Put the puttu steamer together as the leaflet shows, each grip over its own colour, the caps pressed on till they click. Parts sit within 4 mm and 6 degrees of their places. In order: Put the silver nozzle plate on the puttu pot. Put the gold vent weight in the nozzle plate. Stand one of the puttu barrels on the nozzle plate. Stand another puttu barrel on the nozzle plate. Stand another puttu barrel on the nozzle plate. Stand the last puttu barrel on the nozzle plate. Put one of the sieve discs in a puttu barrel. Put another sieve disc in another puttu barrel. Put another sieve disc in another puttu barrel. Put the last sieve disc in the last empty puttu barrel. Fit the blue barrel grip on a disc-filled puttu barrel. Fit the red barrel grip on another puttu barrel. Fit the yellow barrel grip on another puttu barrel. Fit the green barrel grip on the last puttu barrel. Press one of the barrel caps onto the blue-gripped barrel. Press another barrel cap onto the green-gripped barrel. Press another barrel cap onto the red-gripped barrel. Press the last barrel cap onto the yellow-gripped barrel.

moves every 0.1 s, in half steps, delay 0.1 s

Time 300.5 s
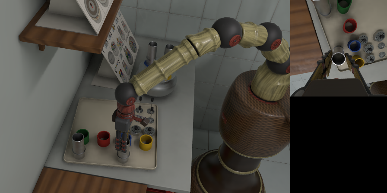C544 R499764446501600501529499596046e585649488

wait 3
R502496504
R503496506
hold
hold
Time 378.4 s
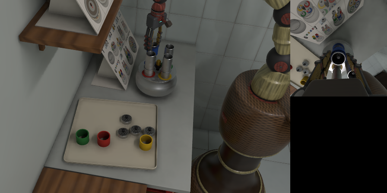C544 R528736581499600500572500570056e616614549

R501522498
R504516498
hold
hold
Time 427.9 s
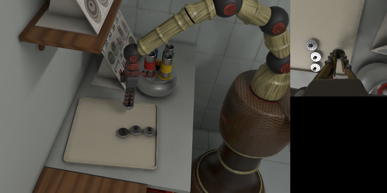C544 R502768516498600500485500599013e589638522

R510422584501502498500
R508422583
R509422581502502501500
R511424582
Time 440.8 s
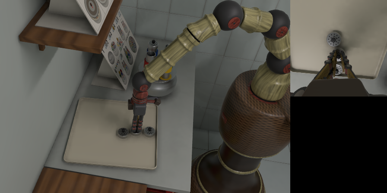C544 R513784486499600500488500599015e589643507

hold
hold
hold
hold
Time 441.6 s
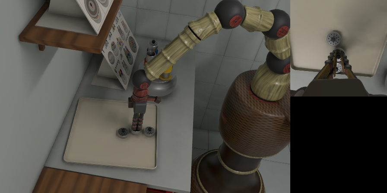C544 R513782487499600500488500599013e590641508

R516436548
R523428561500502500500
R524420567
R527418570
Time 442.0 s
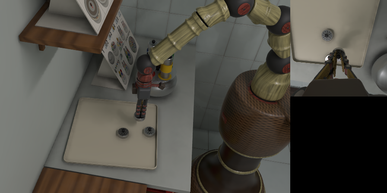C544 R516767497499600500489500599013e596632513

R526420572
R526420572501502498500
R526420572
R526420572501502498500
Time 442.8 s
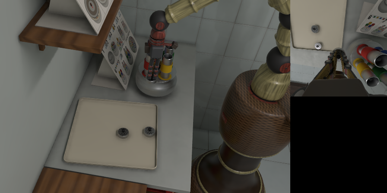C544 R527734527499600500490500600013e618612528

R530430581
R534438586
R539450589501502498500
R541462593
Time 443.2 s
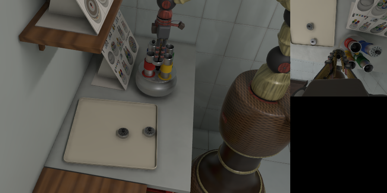C544 R533720545499600499491500600013e628606533

R544478596
R547492596503502499500
R546502589
R542504579
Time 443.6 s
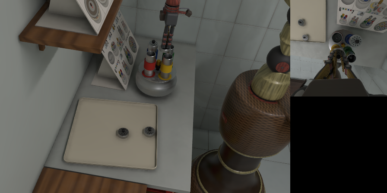C544 R541717562499600499493501600013e635604538

R535506564
R526508547500500500500
R515510530
R508512514
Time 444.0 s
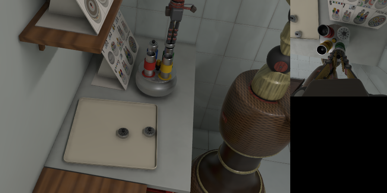C544 R549719577499600499493501600013e638603542

R505508503
hold
hold
R503496499
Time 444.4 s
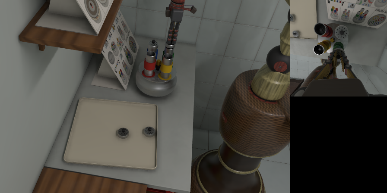C544 R549721578499600500493500600013e637604543

hold
hold
hold
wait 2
R503496495
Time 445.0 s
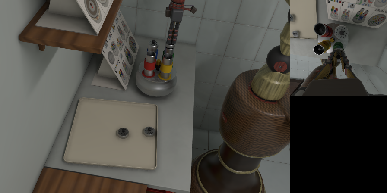C544 R549721579499600500493500600013e637604543

hold
hold
R504498498
hold
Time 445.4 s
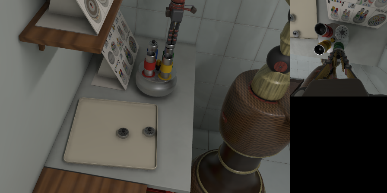C544 R549721578499600500493500600013e637604543

hold
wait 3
R501500498502500501500
R501504498
R501510498502500501500
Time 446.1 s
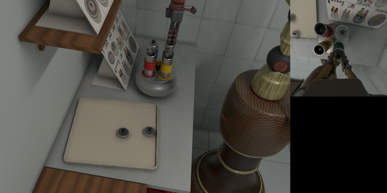C544 R549721578499600500493500600013e637604543

R503512499
R503514499
R503512499
hold
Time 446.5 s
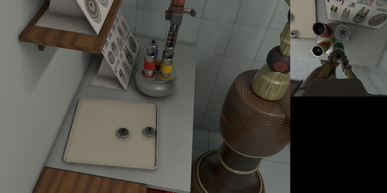C544 R549725578499600501493499600013e636605543

hold
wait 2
R503502499
R503508499
R504514498
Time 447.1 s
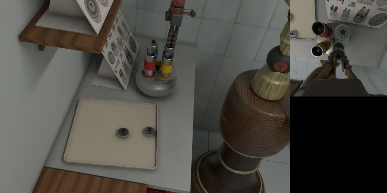C544 R549725578499600501493499600013e636605543

R504520498
R504528498
R503534499
R503536499
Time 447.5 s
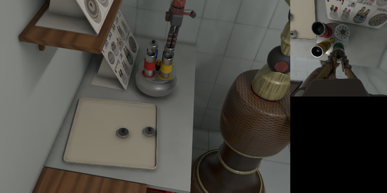C544 R549726578498600501493499600013e635605543

R503538499
R503540499
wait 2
R503532499
R503524499
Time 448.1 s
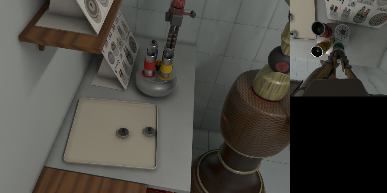C544 R549726578498600501493499600013e634606544

R503514499
R503504499
R503498499
R503492499
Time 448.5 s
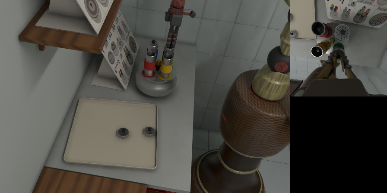C544 R549726578499600501493499600013e635605544

hold
R505492499
R505496499
hold
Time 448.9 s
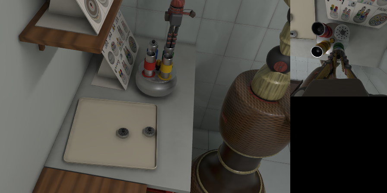C544 R549726578499600501493499600013e636605543

R501498498
R501498498
hold
hold
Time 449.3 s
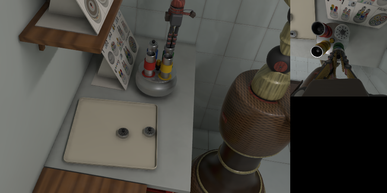C544 R549726578499600501493499600013e635605543

R504498498500500500511
hold
hold
hold
R503498499
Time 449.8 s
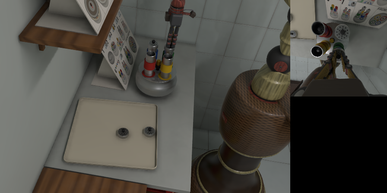C544 R549726578499600501493499600019e635605543

hold
hold
hold
R502484497
R501468494499500502500
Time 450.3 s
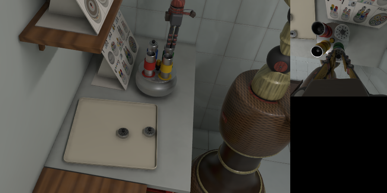C544 R549726578499600501493499600024e635605543

R499452486
R499448474
R492458454
R488474433
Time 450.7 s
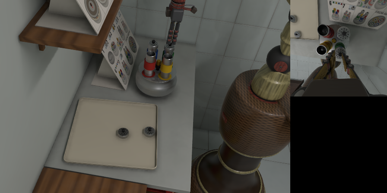C544 R549719576498600500493500600024e639603541

R483494412500502500500
R481508400500502500510
R481528397498502499500
R480542401498502499500
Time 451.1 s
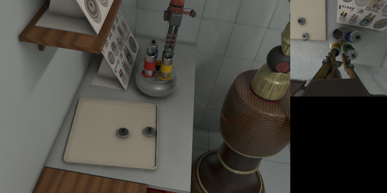C544 R545716558498600501494499600024e639602536

R481560408
R482568414497504501500
R486574416
R483572417499502502500
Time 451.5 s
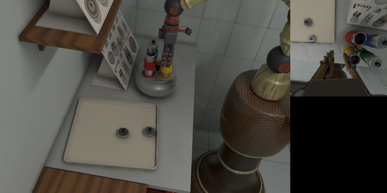C544 R540728538500600501496499600034e632606532

R483572417499502502500
R483572417
R483574417497502501500
R483574417
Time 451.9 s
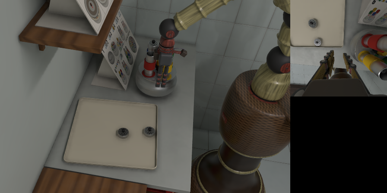C544 R536744520499600501497499600034e622611526

R482572418499504502500
R482572418
R483570421
R484568427497502501500
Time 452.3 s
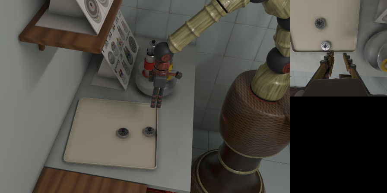C544 R533758504500600501499499600034e610620517

R486558439
R490548453
R494532471
R497522485
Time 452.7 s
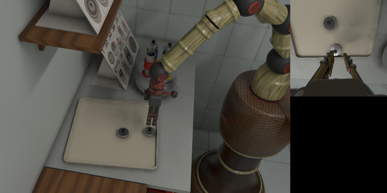C544 R529773488500600501500499600034e602629509

R500510496
hold
hold
hold
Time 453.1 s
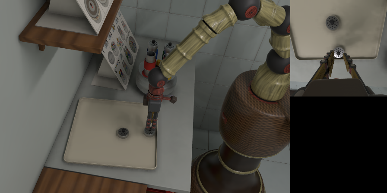C544 R529776485499600500500500600034e600631507

hold
hold
R500498504
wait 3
R501504503500500500492
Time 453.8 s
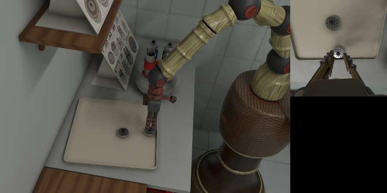C544 R528776486499600500500500600034e600631508

R502514501
R502526501
R502530501
R502526504
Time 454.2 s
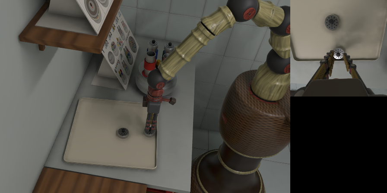C544 R528779485500600500500500600034e598633507

R501516503
R501506503499500502493
R503500502
hold
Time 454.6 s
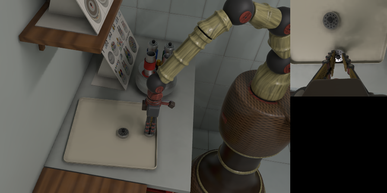C544 R528784486499600500500500600023e596636507

R502496501500500500479
hold
hold
hold
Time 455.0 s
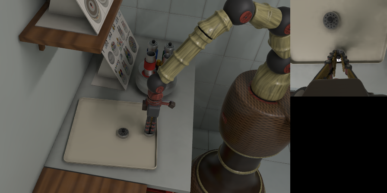C544 R528784485499600500500500600015e597636507

hold
hold
hold
hold
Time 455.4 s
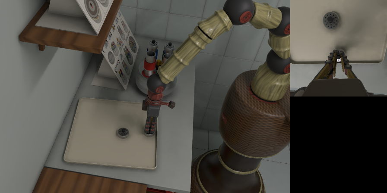C544 R528784485499600500500500600014e597636507

R502484504
R501468505501500498500
R500450516
R499438530
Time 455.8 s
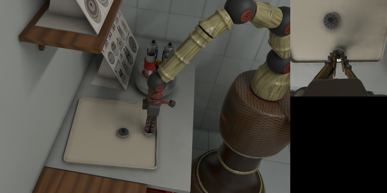C544 R528782486500600500500500600014e598634507

R498424547
R497418558
R496412564
R496410564501502498500
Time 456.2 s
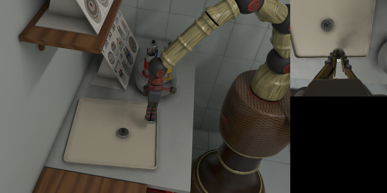C544 R528767494499600500500500600014e604626513

R496410567
R496410567501504498500
R496408567
R495410569
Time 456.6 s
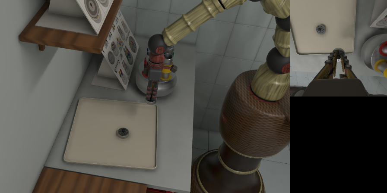C544 R527749508500600500502500600014e612617521

R494412570502502501500
R497416574
R497420581500502500500
R499430587501502498500
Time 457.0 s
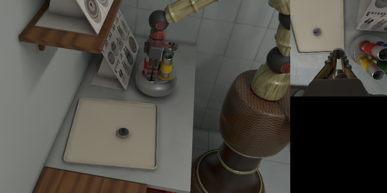C544 R525730523499600500503500600014e619611527

R498444593501502498500
R500462597
R501480595502502501500
R503492587502502501500
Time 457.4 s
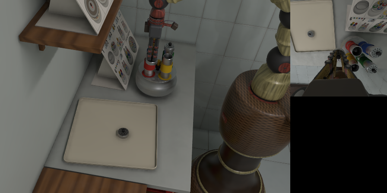C544 R525719542500600500504500600014e622608534

R505498572
R505500556
R503506534
R503510515
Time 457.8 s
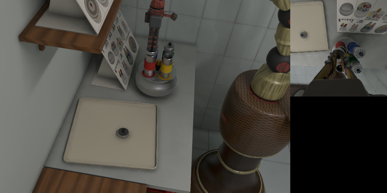C544 R525718558500600500505500600014e621609539

R502508504
hold
hold
hold
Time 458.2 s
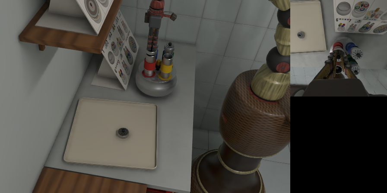C544 R525721560500600501505499600014e621610540

hold
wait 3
R504496498
hold
R504498498
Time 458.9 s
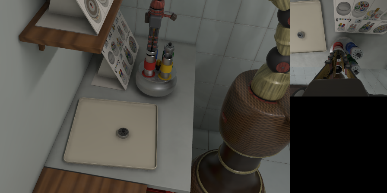C544 R525720560500600501505499600014e621609540

hold
hold
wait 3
R501500498
R501506498499502502500
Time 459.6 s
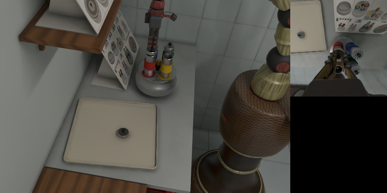C544 R525721560500600501505499600014e621609540

R502512497
R503512499
R503512499
R503512499
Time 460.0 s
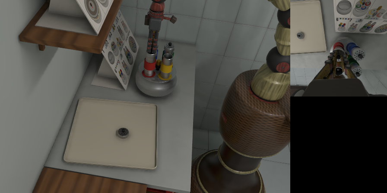C544 R525724560499600500506500600014e620610540

hold
hold
hold
hold
R503502499
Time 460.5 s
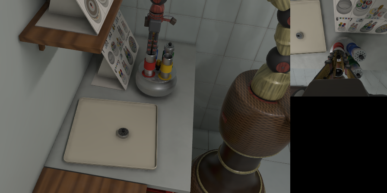C544 R525725560499600500506500600013e619611540

R503506499
R503512499
R503518499
R503526499
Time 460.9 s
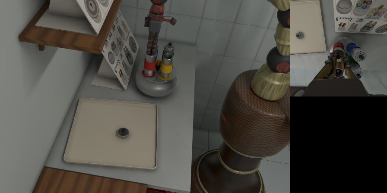C544 R525726560499600500506500600013e619611540

R503530499
R503534499
R503536499
hold
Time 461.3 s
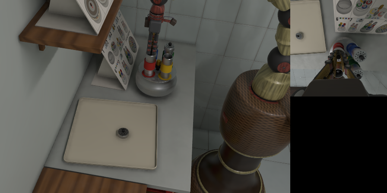C544 R525726560499600500506500600013e618611540

hold
hold
R503530499
R503522499
R503514499
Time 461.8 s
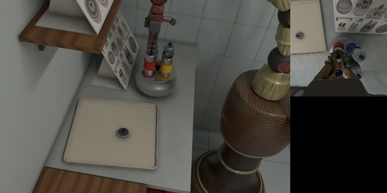C544 R525726560499600500506500600013e618612540

R504504498
R504496498
R505492499
hold
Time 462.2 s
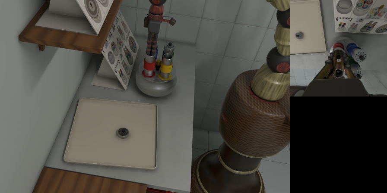C544 R525726560500600500506500600013e618611540

hold
hold
R503496499
hold
